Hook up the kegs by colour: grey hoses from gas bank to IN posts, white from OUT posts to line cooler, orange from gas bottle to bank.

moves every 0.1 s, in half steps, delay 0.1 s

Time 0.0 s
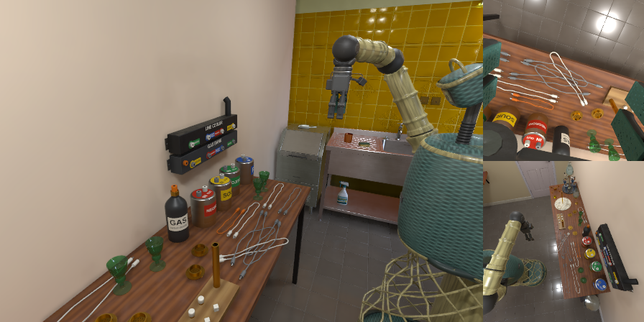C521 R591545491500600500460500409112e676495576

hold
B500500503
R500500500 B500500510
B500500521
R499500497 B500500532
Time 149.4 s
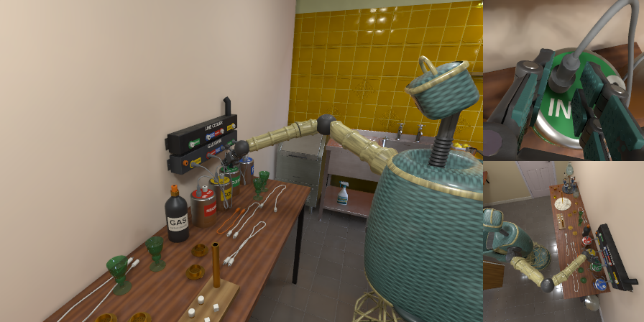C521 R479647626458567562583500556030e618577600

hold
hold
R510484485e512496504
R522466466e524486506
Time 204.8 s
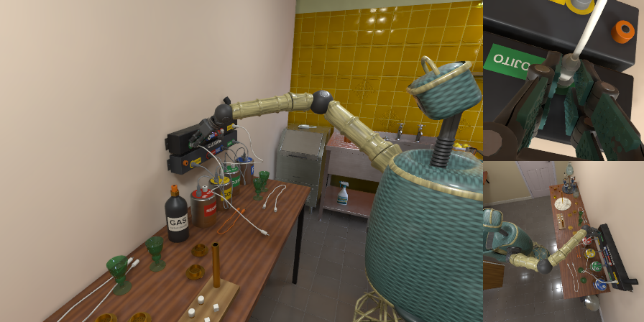C521 R443593567434568531459500409015e598543571

R478506511
R485504508502500505500
R491502504501500503500
R497500501500500500500
R502498496
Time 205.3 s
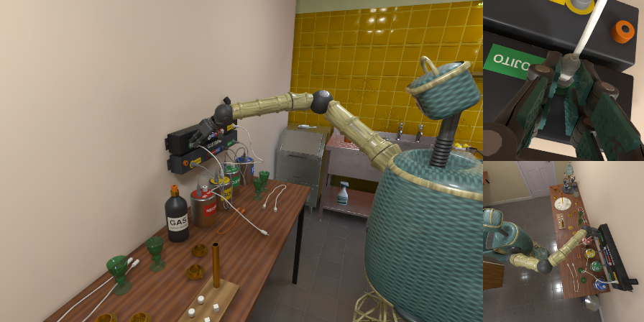C521 R443593567434568531459500409015e599543571

R503498495
hold
hold
R505498496499500497514
hold
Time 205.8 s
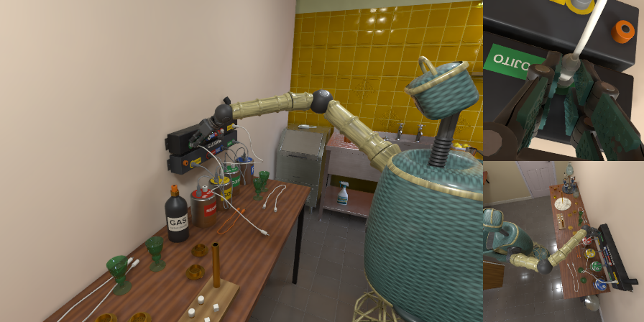C521 R443593567433568531458500409015e599542571

R505498496
hold
hold
hold
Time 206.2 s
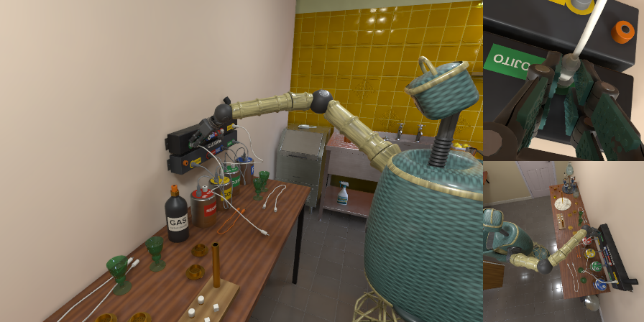C521 R443593567434568531458501409015e599542571

hold
hold
hold
hold
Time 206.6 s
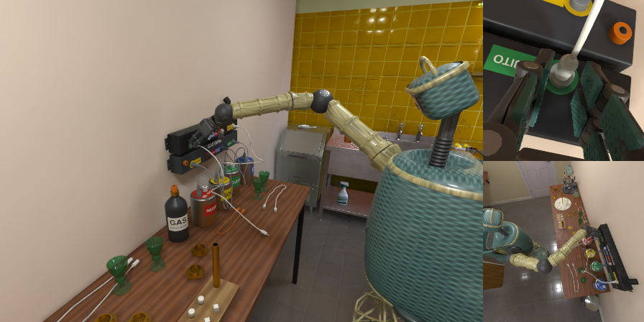C521 R443593566434569530458501409030e599542571

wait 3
R499500502
hold
R500498500
hold
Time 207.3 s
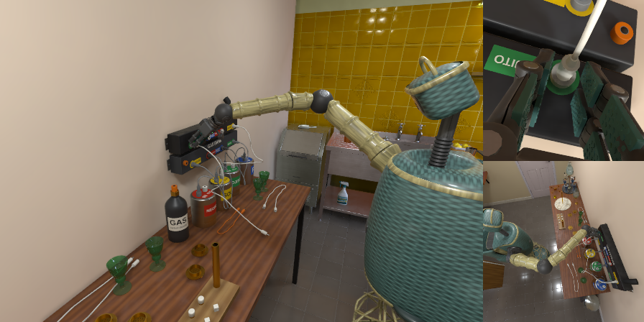C521 R443592567434569530458501409030e599542571

hold
R515484492
R534470482500498500500e532482512
R562464471505490494500e548474516
R583472462511482483500e557470516
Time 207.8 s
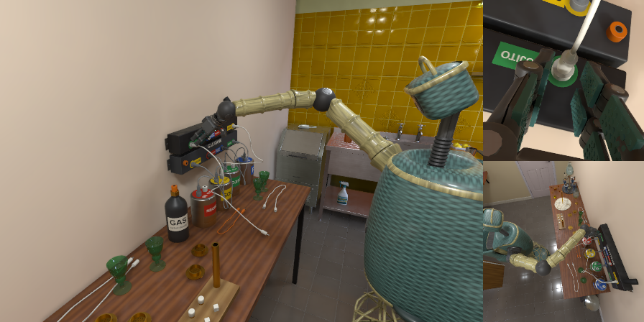C521 R448588564434569530460501408030e602540572

R591488459517470471500e556474518
R592506457523456460500e547484518
R587520462523448456500e536496518
R582526464521444455500e527504518
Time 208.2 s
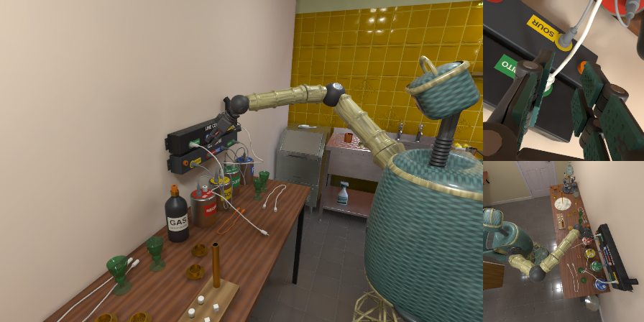C521 R468587556443579525487522403030e614534576

R575534464519440456500e518510518
R570544464516438456500e511516517
R565554466513436457500e504522518
R561560469509436460500e497528519
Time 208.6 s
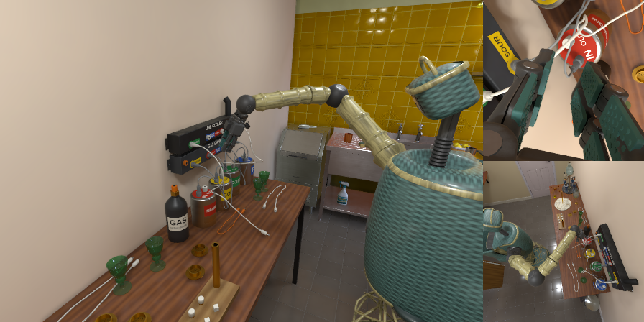C521 R485595548461591516538531413030e620536581

R556566470506434463500e492534520
R553570471503432463500e487540520
R549574471500432466500e482544518
R544578471497430467500e477548518
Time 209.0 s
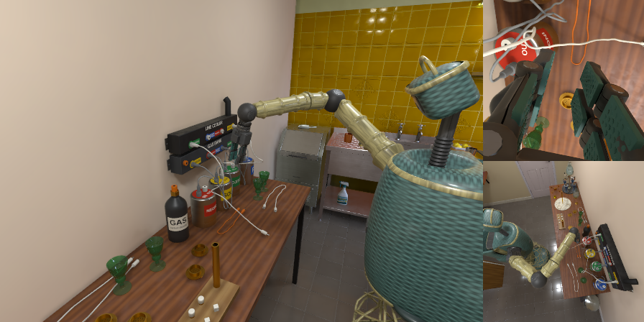C521 R497609543481598506581520444030e619543585

R541578474493428469500e475554518
R537578476490430472500e476554517
R537580476486432475500e474558516
R538578475483432476500e475558514
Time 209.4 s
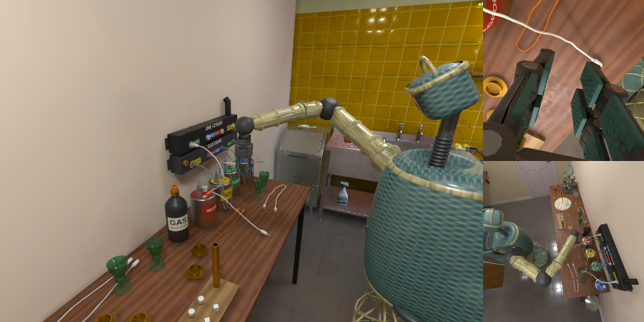C521 R506625537501600496600498493030e614554589

R540578476478432477500e475564514
R538576475475432478500e475568514
R537576476472432481500e476570512
R534578477470434484500e477572510
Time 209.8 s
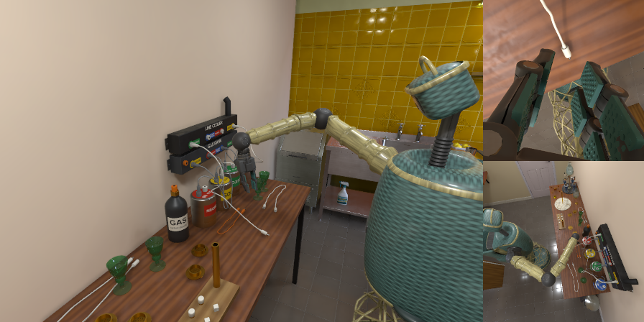C521 R514642532522597487589486544030e609567592

R535584475467436485500e478576509
R536586478466442487500e478576507
R530588482470454489500e481576506
R520580488476466494500
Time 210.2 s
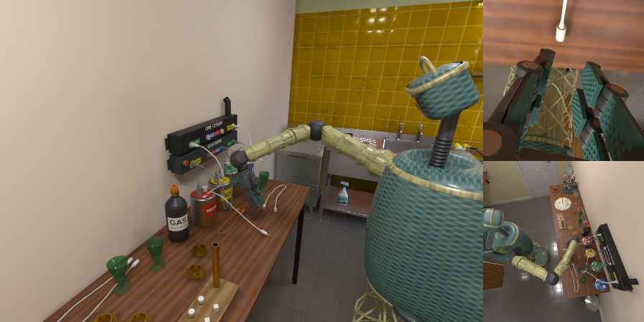C521 R522661528541589478558493581030e604583594

R508568493486480497500
R498548499494492499500
R496524500
R498506499500500500500
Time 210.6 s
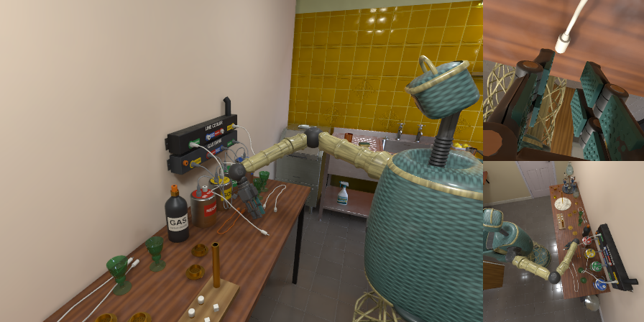C521 R523674527546585476547500588030e601594594

R500498500
hold
R501502498
R512512490
R523524482499502502500
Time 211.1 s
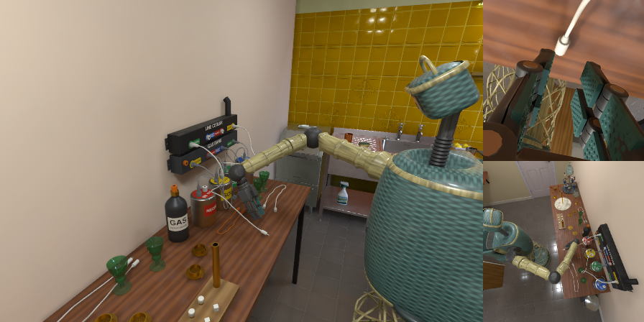C521 R523674527546586476547500588030e601594593

R532532478501504503500e515516510
R535536475e515518510
R529538479502502501500e510518507
R517536484e504516505
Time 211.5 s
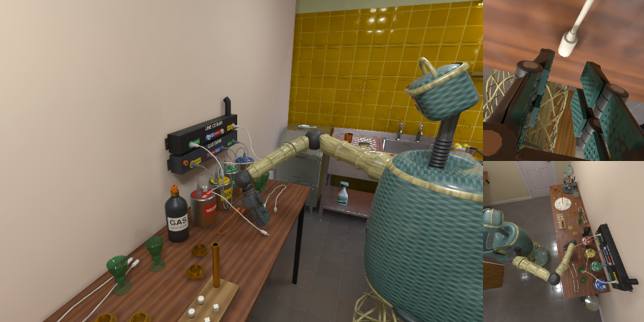C521 R530682522544586475549500587030e603597595

R509534491499502502500e503520504
R501530498
R499526502500500500500
R497522501
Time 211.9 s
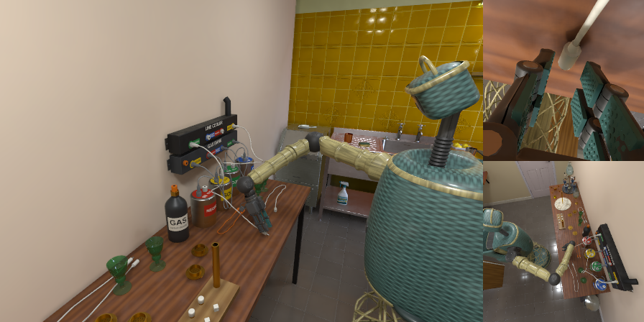C521 R532689521543587475550501587030e604601596

R496512500
R498504499
hold
R501500498500500500470
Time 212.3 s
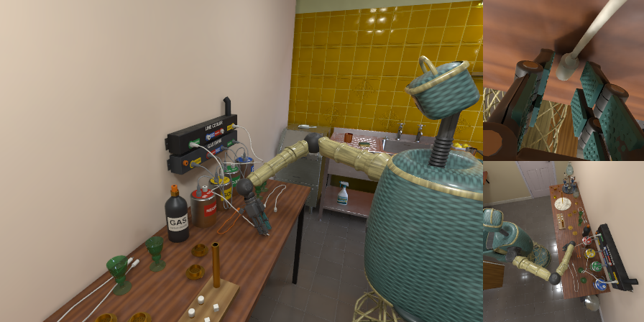C521 R531691521544586475549500587030e603602595

hold
hold
hold
hold
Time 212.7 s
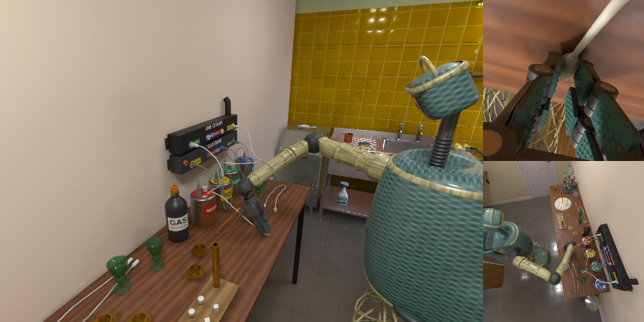C521 R531691521544586475549500587015e603602595

R500498500
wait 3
R500474500
R500446500
R498414504504502502500e517460506
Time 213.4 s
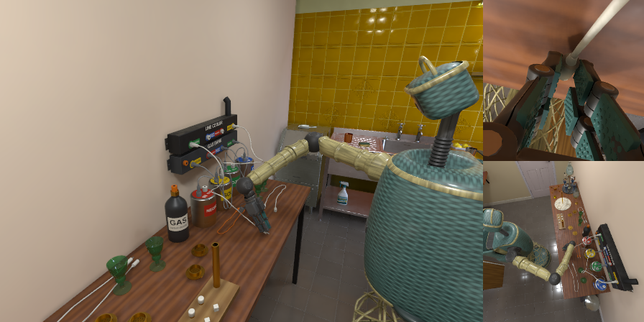C521 R531687521543587475549500587015e603601596

R498394512508504502500e521448507
R495380522516506504500e521428502
R494378529525508504500e520418497
R494378533530512507500
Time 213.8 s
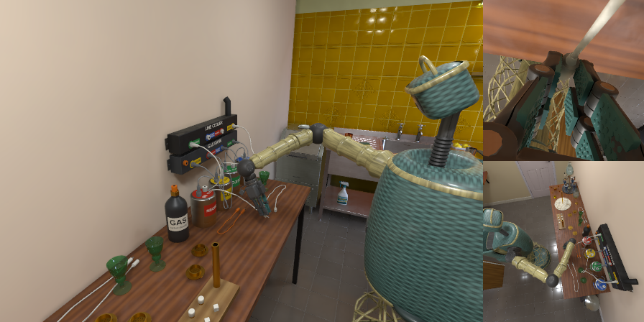C521 R531664525540590481553494585015e607589597

R492378537536514509500
R492378541537514512500e523410485
R491380543536514514500e526420484
R490380545535516516500e528418481
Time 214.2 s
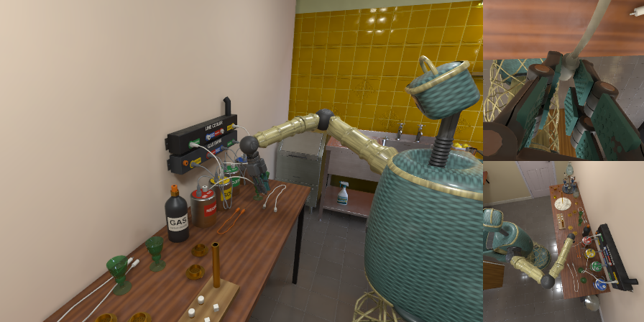C521 R529638533531595501562479575015e613569595

R489382548535516516500e528424481
R483388559534516517500e527434482
R478402574533516519500e528444485
R469428594532516521500e529448483
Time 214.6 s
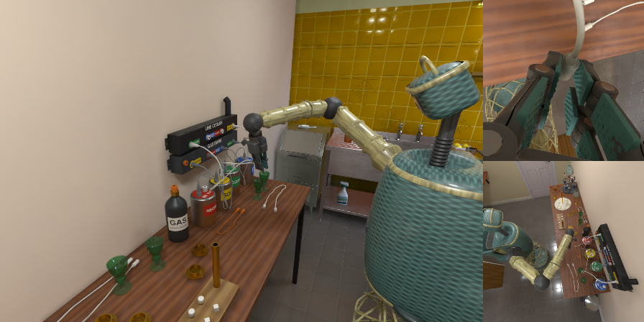C521 R526613545519596521574472561015e619553591

R461456610532514521500e526448480
R455488617533514524500
R453514617532514525500
R455534618531514527500e506518514
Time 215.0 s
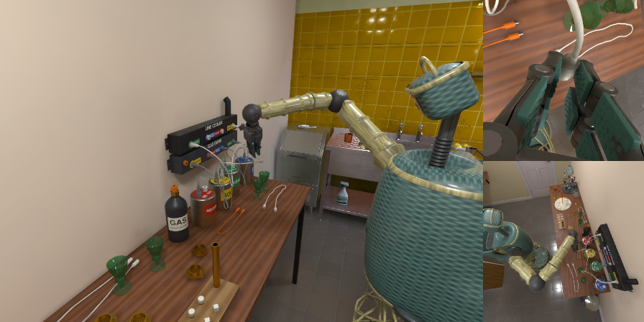C521 R517606568507591541585473545015e625544588

R455542618530512529500e504526518
R454546616529512531500e501528516
R454546611527510530500e498532517
R455552609524508528500e495538518
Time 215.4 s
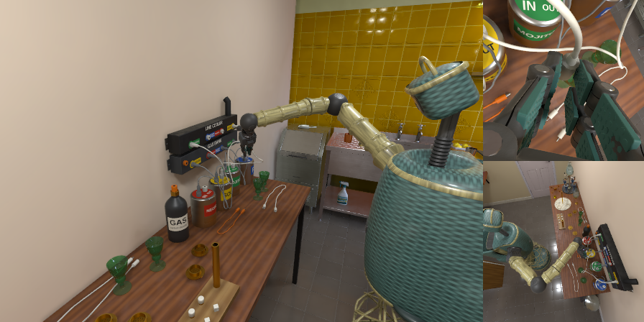C521 R507614594494581558594484531015e625548591

R458562607522508527500e491542518
R466574593516506522500e489546517
R474580572511502514500e485546515
R483572545e487538511
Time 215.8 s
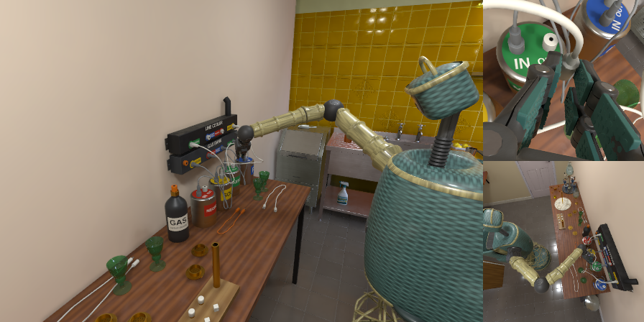C521 R499627615485571569597497524015e623556594

R493554523e491528509
R497530505
R500512500
hold
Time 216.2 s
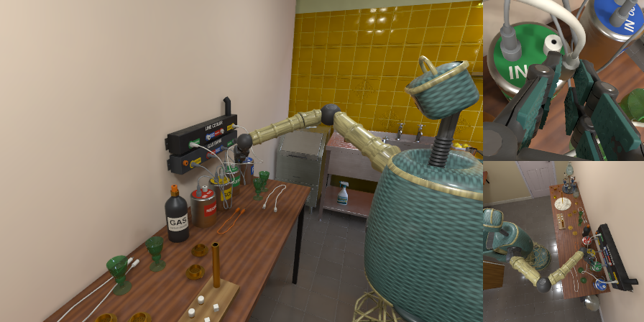C521 R497637620484570570597499524015e621562596

hold
hold
hold
R490502515
R481504533502500501500
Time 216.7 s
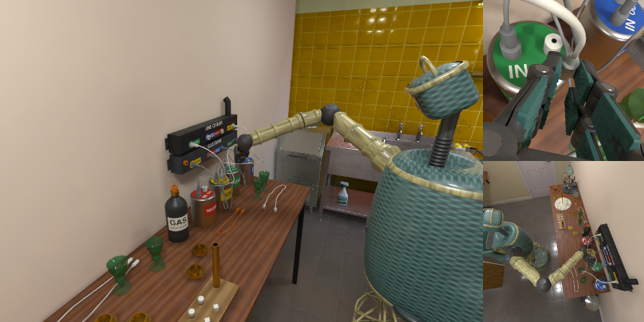C521 R497637620484570570597498524015e621563596

R473506544501500503500
R471508548e482520500
R475510543e484522501
R480512535e485518499
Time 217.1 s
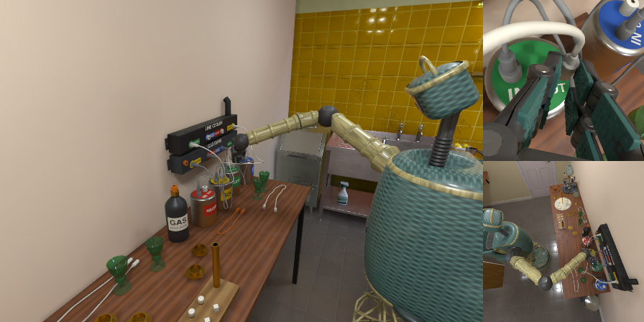C521 R492638629483570570597499524015e617565595

R487512520
R495516506
R500516500
R501514498
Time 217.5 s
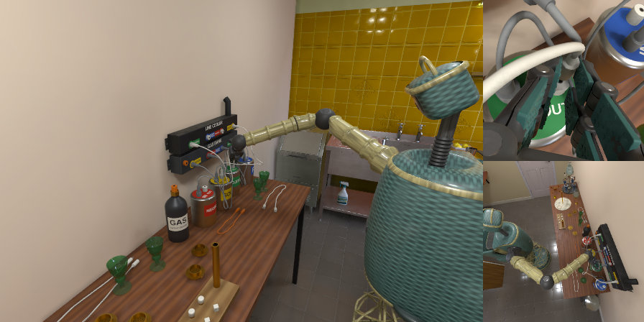C521 R489642634483569570597500524015e614568595

R500514500
R500514500
R500516500498500499500
R500520500
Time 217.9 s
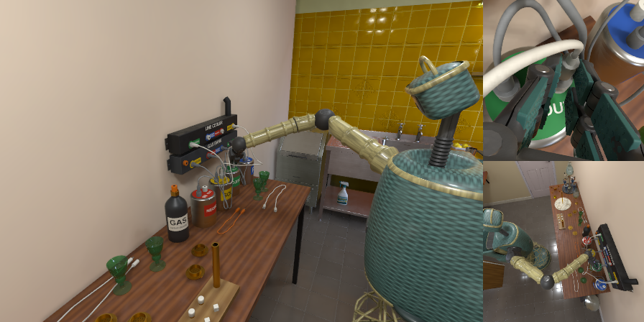C521 R489644634483569571597500524015e614569595

R499520502
R499518502495500497500
hold
hold
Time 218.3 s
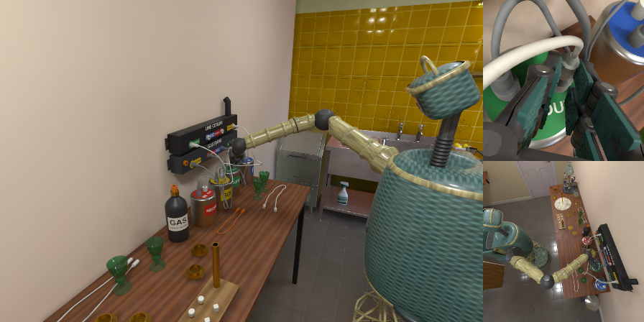C521 R489645634483569571597499524015e613569595

hold
hold
hold
R499520502e502516505
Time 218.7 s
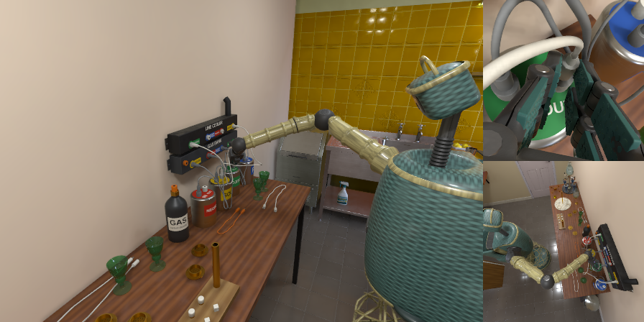C521 R489645634483569570597499524015e613569595

R501528503494500499500
R501534503
R500542504491500495500
R500548504
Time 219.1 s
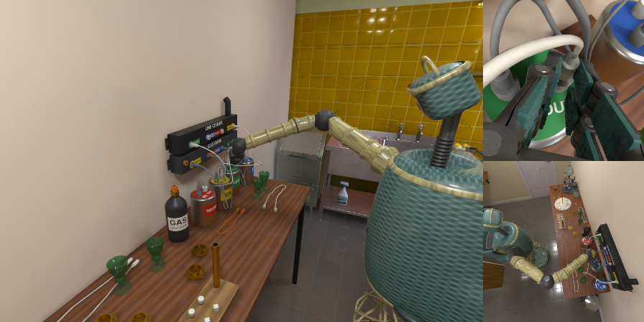C521 R489645634482569571597500524015e613570595

R500552504489500494500
R501552507
hold
hold
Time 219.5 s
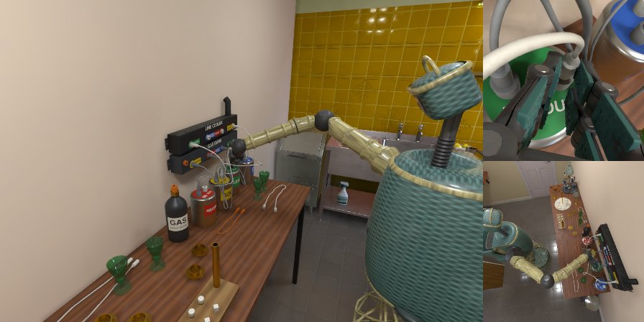C521 R489647634483569570597499524016e612571595

hold
hold
hold
hold
R500530504493500496500
